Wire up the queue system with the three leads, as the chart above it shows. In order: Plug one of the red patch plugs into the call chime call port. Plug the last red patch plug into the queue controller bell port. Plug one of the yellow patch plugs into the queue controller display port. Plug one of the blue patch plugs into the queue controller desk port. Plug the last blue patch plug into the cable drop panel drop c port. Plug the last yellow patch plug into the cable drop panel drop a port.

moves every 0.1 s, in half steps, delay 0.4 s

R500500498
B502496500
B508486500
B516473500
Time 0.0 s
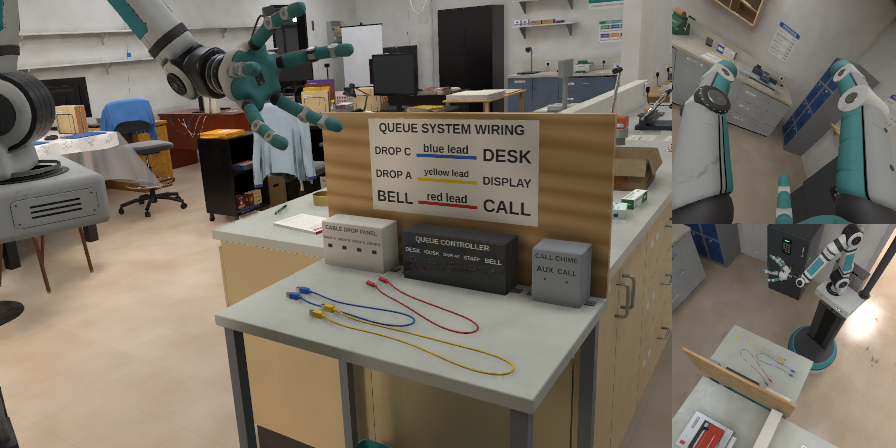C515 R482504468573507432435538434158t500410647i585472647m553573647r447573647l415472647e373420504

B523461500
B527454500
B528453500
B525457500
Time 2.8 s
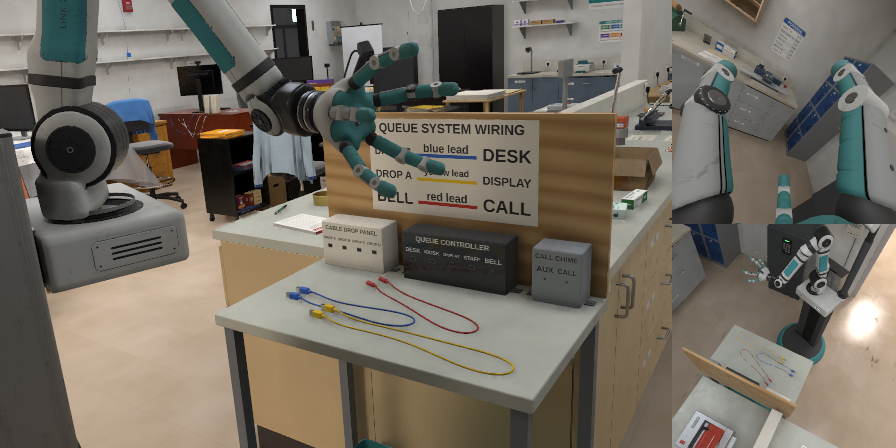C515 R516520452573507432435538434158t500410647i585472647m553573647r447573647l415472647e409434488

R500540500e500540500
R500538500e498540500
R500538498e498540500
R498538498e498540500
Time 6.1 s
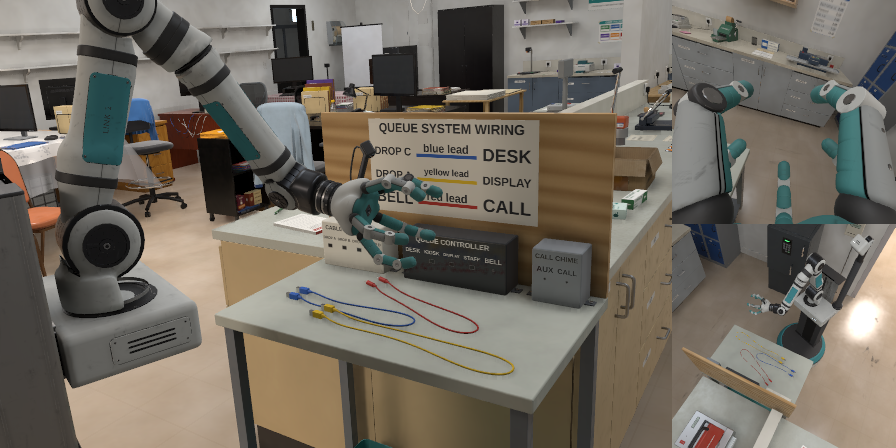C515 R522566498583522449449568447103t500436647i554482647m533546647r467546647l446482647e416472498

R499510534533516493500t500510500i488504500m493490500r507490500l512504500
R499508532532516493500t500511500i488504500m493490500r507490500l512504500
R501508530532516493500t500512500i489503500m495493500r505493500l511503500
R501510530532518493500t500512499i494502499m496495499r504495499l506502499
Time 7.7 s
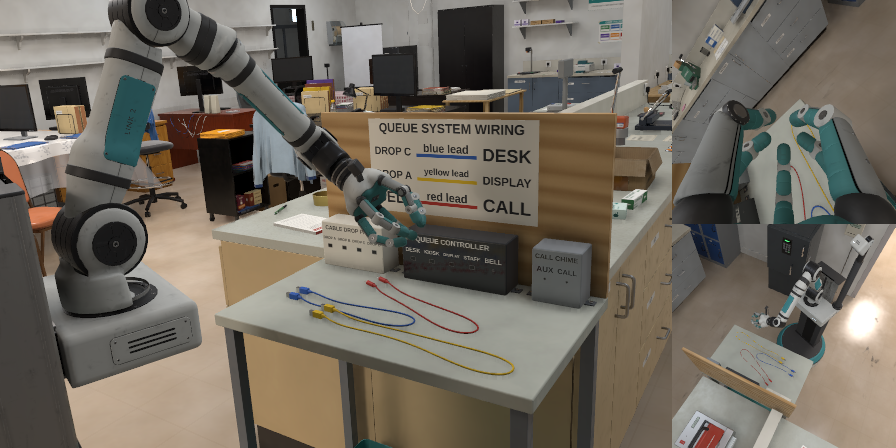C515 R522576528562556446471581551025t500475644i517494643m511515643r489515643l483494643e423477510

R500506520528524495500
R500506520528526495500
R500506520528526495500
R500506522526526496500
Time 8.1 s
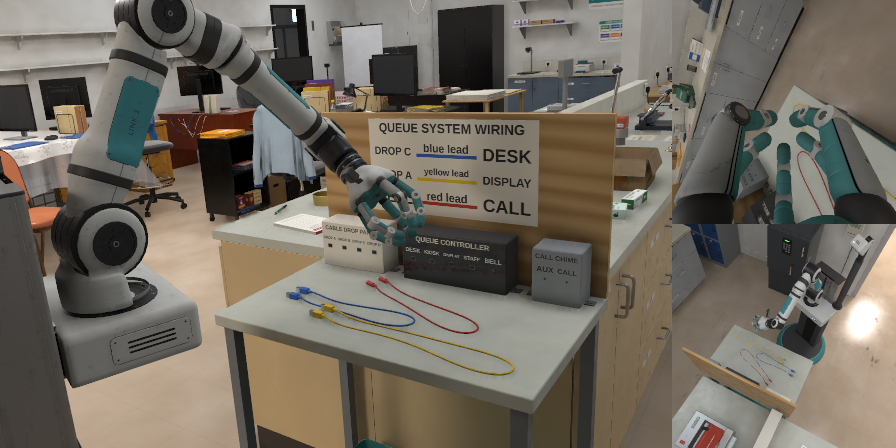C515 R521578533556564448483571569036t500473646i524492646m515520646r485520646l476492646e425477511

R500506522526526496500
R500508520526526498500
R500506518526526498500
R500506520526528498500
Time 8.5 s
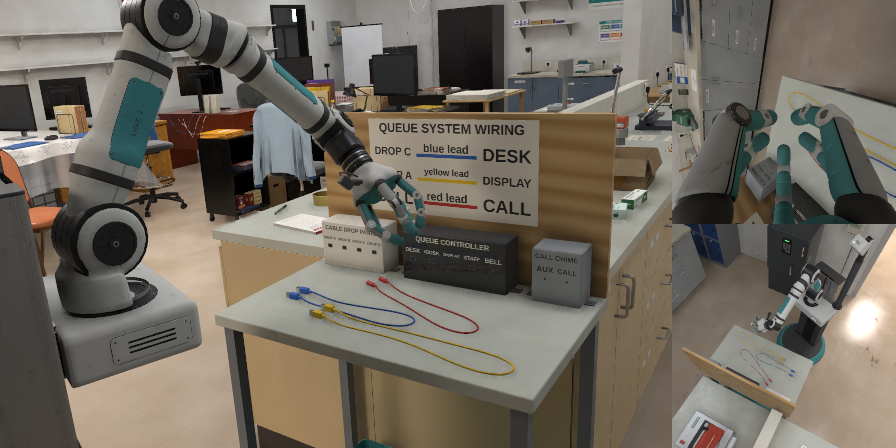C515 R521580538549573452501555584038t500473647i526492646m516522646r484522646l474492646e426478512

R500506520524528498500
R500506518522526500500
R499502510514516501500
hold
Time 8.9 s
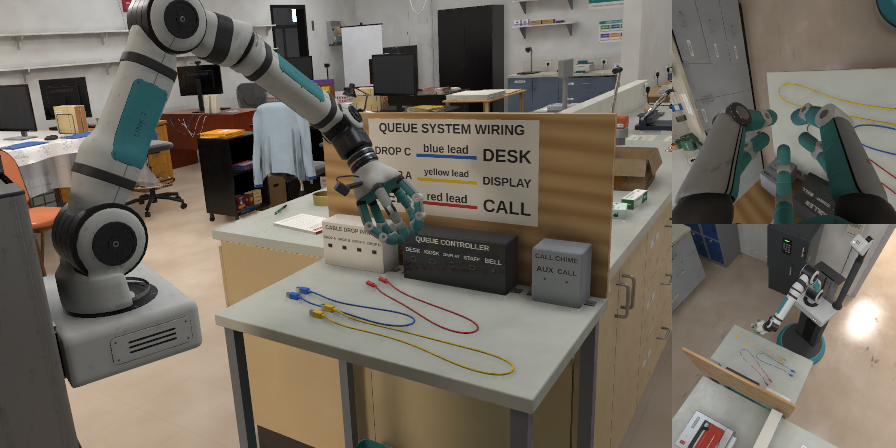C515 R521582544542580457520538590038t500473647i526492646m516522646r484522646l474492646e428479513

R500498496502500500500
hold
hold
hold
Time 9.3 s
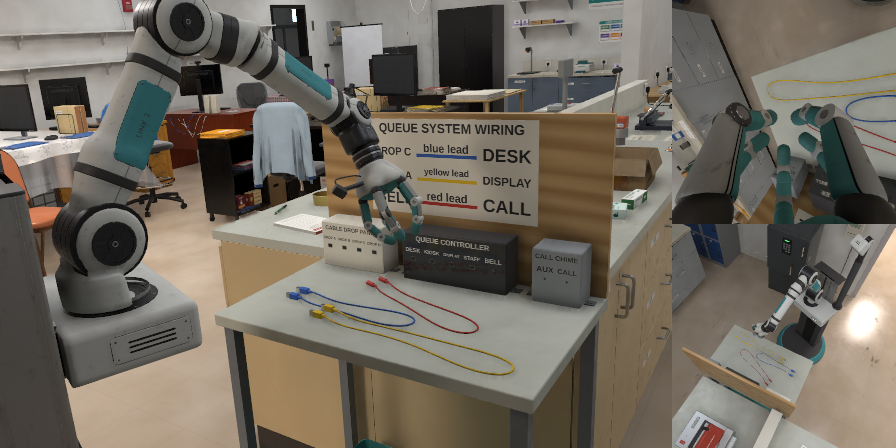C515 R521584548535586463537524590038t500473647i526492646m516522646r484522646l474492646e430480514

hold
R498498496
R497498494
hold
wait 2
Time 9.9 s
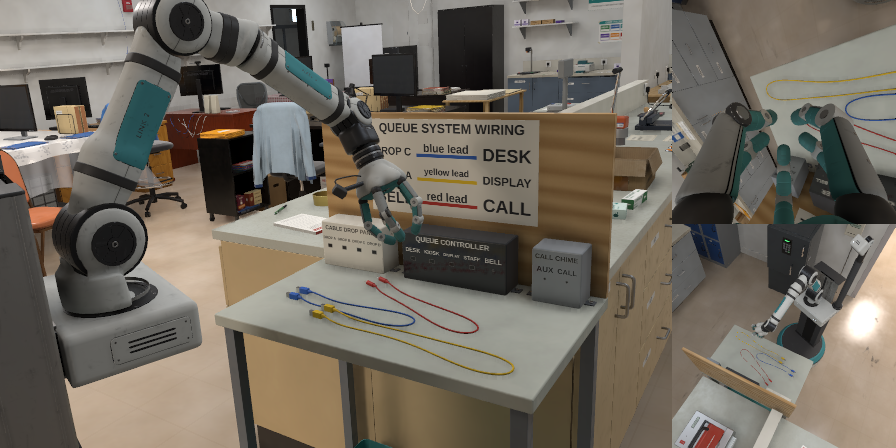C515 R521584548535586463537523590038t500473647i526492646m516522646r484522646l474492646e430480514

R501502508510512499500
R500506518518526500500
R500506520522530500500
R500506520524530500500
R500506518522530500500
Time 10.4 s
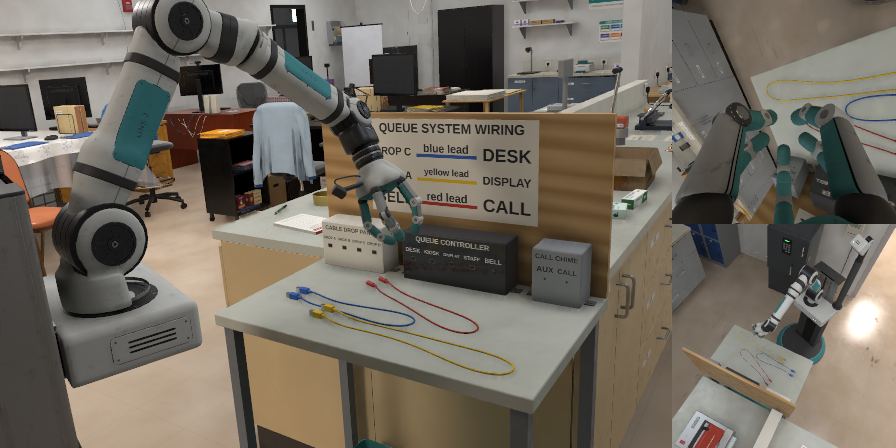C515 R521584548535586463537523590038t500473647i526492646m516522646r484522646l474492646e430480514

R500508518522530502500
R500508520522530504500
R498508520520530504500
R498506520520530504500
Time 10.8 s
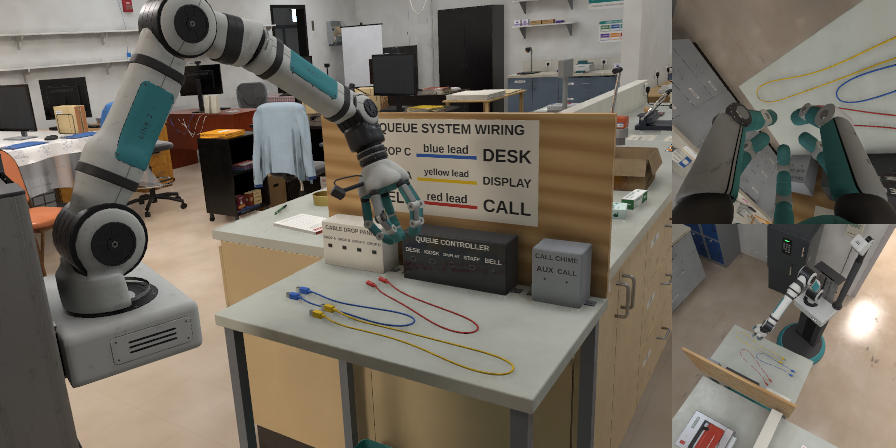C515 R521585553529591470555510583038t500473647i526492646m516522646r484522646l474492646e432481515

R500506522520530504500
R500508520518532504500
R500508520518532504500
R498508520519532506500
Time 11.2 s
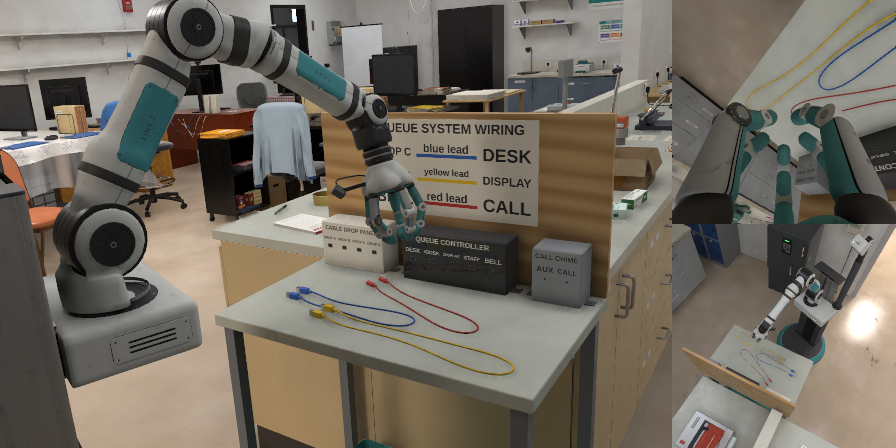C515 R520588559520596481575498566038t500473647i526492646m516522646r484522646l474492646e435483515

R498508522519532506500
R498508522519530508500
R498508522519530508500
R500508522517532509500
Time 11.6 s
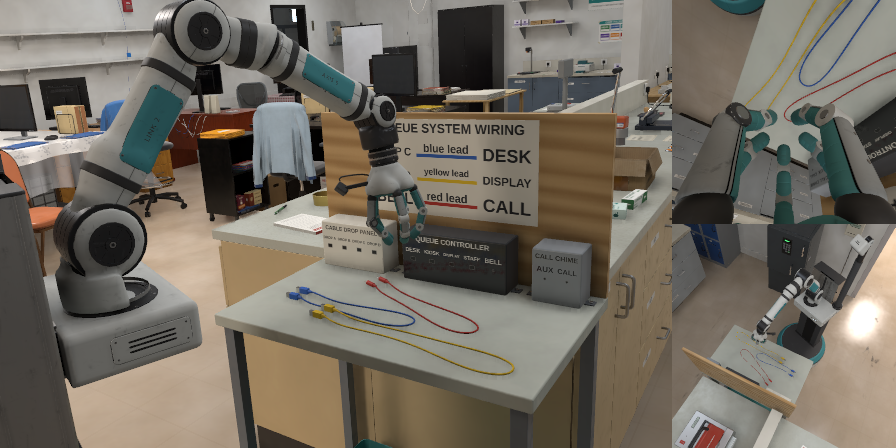C515 R520590564514598489587493548038t500473647i526492646m516522646r484522646l474492646e437484516

R500510522517532509500
R498510522517532511500
R498510522515532511500
R498510524515532511500
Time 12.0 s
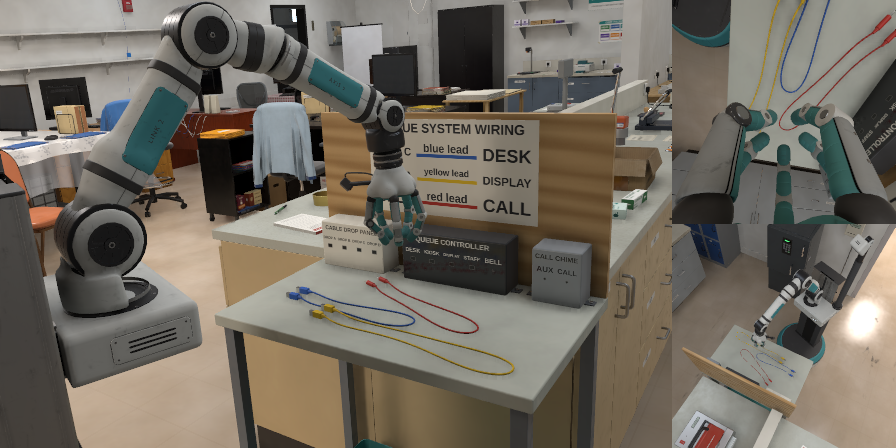C515 R520592570506600502597494522038t500473647i526492646m516522646r484522646l474492646e441487517

R498510526515532513500
R498510526515532513500
R498512524513530513500
R498512526513530515500
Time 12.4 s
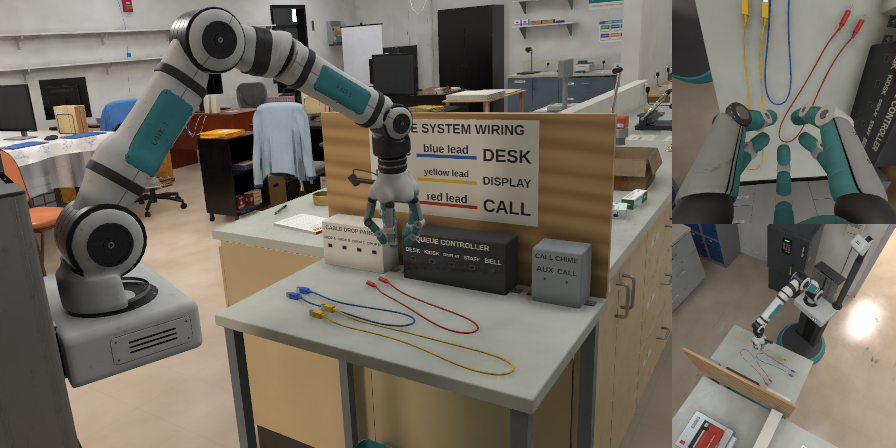C515 R519595575501599511600499500038t500473647i526492646m516522646r484522646l474492646e443488517

R499510528513532515500
R499512528513532515500
R497514528514530517500
R497514530512530517500
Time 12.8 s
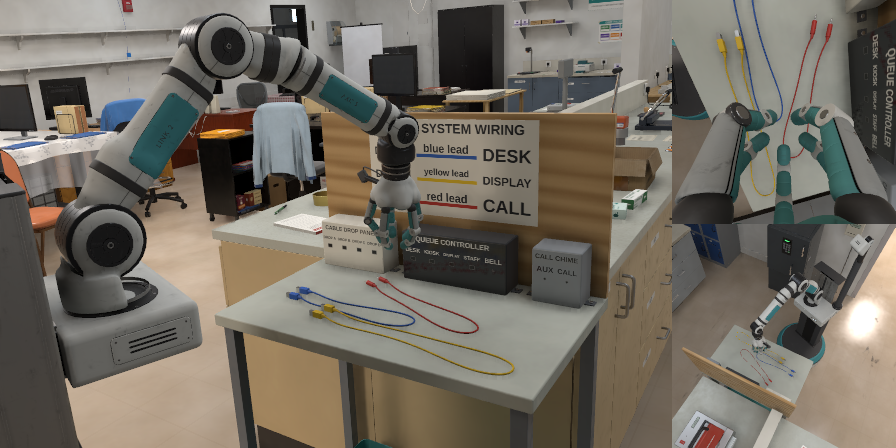C515 R519598582495598522597510476038t500473647i526492646m516522646r484522646l474492646e446491518

R497514534512530517500
R497516536512530519500
R497520536512530519500
R496520543512530519500
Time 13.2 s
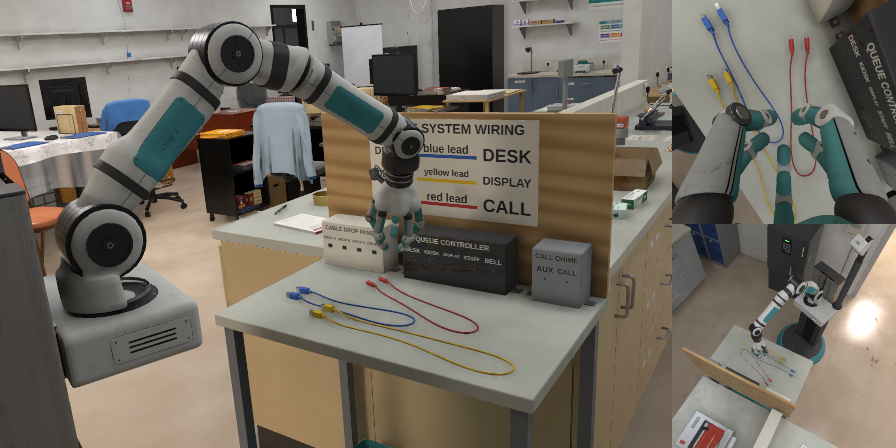C515 R519601589490594533586525456038t500473647i526492646m516522646r484522646l474492646e449494520

R494522547512528521500
R495528555510528521500
R496534565510526521500
R495540577510518517500
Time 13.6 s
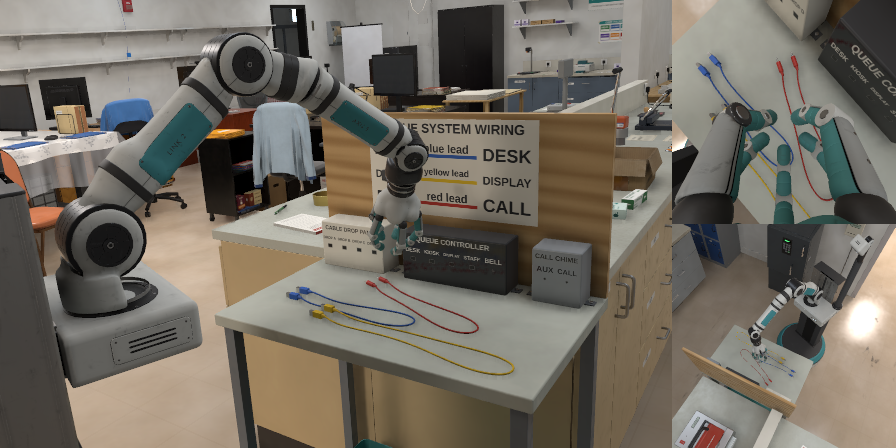C515 R518605598486589543569540440038t500473647i526492646m516522646r484522646l474492646e453499523

R493546579509510511500
R492546569
R495540555504498500500
R495532537504496498500
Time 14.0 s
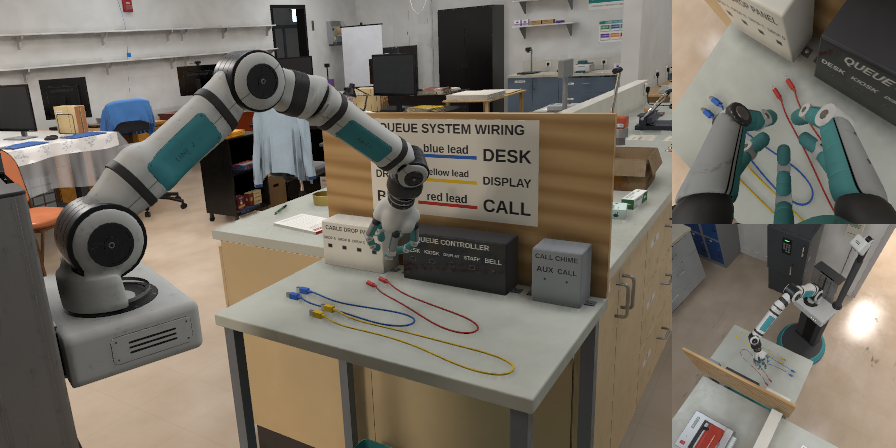C515 R517611611482583553548554431038t500473647i526492646m516522646r484522646l474492646e457507528

R498528518502496500500
R499514506502498500500
hold
hold
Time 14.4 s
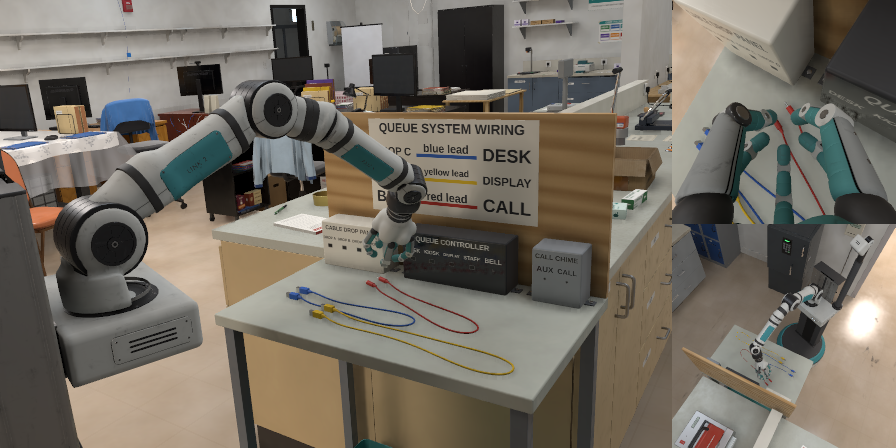C515 R516622628479580556543559432038t500473647i526492646m516522646r484522646l474492646e460522537

hold
R498514504t500502500i499500500m499499500r501499500l501500500
R499528512t500505500i496501500m497496500r503496500l504501500
R499538514t500502499i498501499m498498499r502498499l502501499
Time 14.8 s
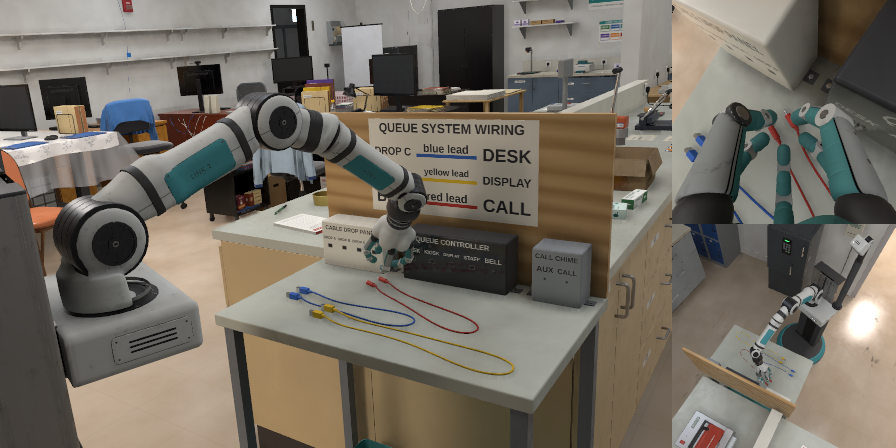C515 R516625630478579557543560433038t500473647i526492646m516522646r484522646l474492646e461524538

R499542512t500505498i493502497m496494497r505494497l507502497
R499540506t500501500i498501500m499499500r501499500l502501500
R498534504500500498500t500501500i499500500m499499500r501499500l501500500
R500526500t500503499i496501499m497497499r502497499l504501499
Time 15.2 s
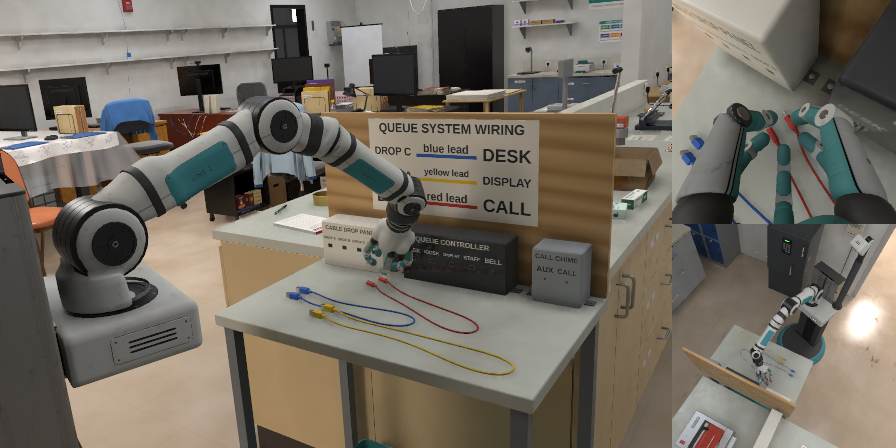C515 R516629632478579557544560433034t500476647i524492646m515520647r485520647l476492646e462529540

R500520498t500501501i500500501m500500501r500500501l500500501
R500514498t500504501i497501501m498497501r501500502l503501501
R498516498t500506501i495502501m497497502r502499503l505502501
Rt500505500i491503501m496495502r504498503l509503501
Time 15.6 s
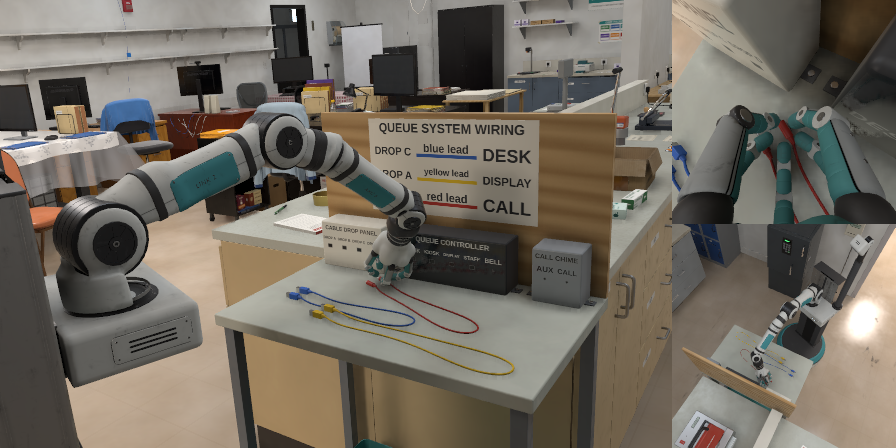C515 R515638634479580556544559433028t500478646i521493646m513518646r487517645l479493646e463535542

R496514498t500505500i496502500m501505502r498507503l504502500
Rt500504500i495502500l505502500
Rt500503499i496502497m496501500r502503501l505502497
Rt500505497i491503495m493496498r505498500l509503495
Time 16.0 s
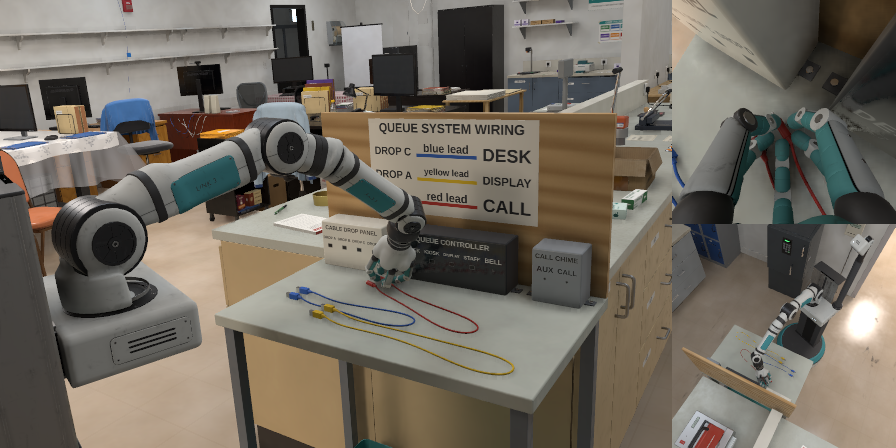C515 R516640634479580557544559433016t500482647i519494646m511512645r490510643l481494646e463536542

Rt500505497l508503495
Rr505498499
Rt500504498i495503497m494498498r504500499l506504496
R494502497
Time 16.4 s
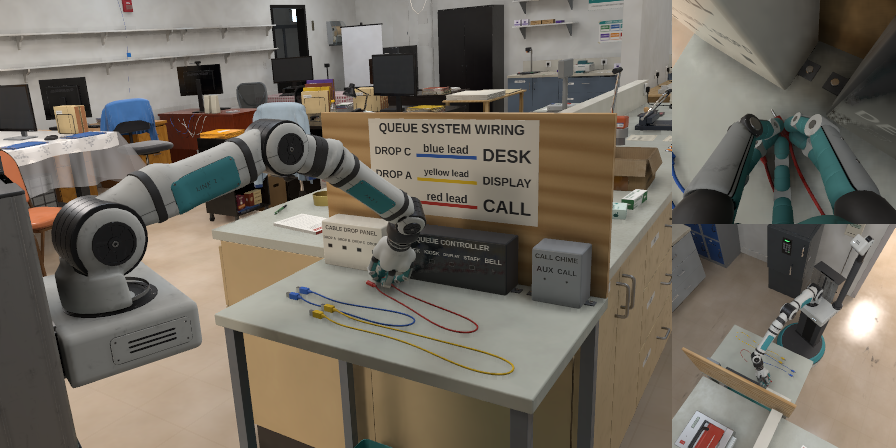C515 R516640634479580557544559433009t500487646i513496646m510509644r491507643l487495647e463537542

R491492495
R491476491t500504498i494503497m493497497r504499499l506504496
R491460487t500505498i493503496m493495496r505497498l507504496
R493454487t500505497i492503495m492494495r506496496l509504495
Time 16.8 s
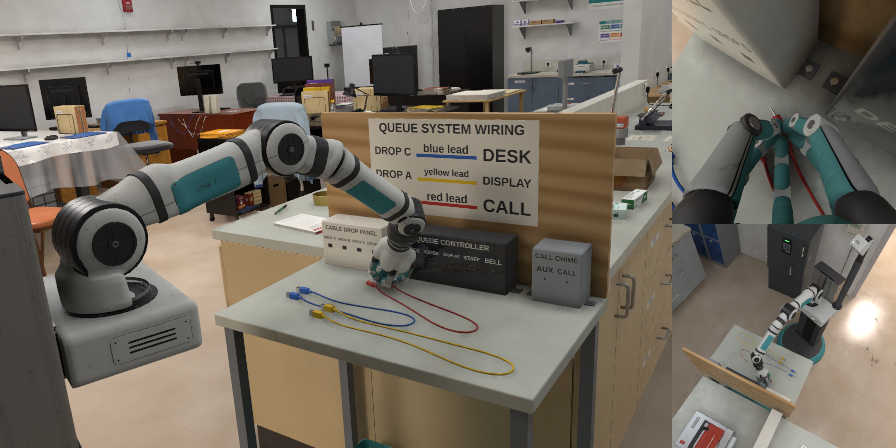C515 R516640634479580557544559433007t500487646i511495646m510507645r492505643l488494646e463537542

R493458487t500506497i491503495m491492494r507494495l510504494
R495468490r508494495l510504494
R497480492i491503495r507494495
R497490494
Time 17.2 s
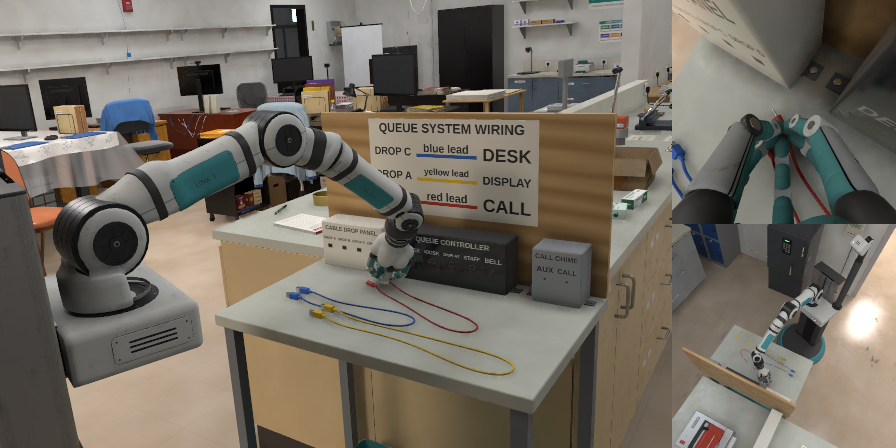C515 R514636633479580557544559433007t500489645i510496645m509509646r492507645l489495645e462531541

hold
hold
hold
R513484485502502500500
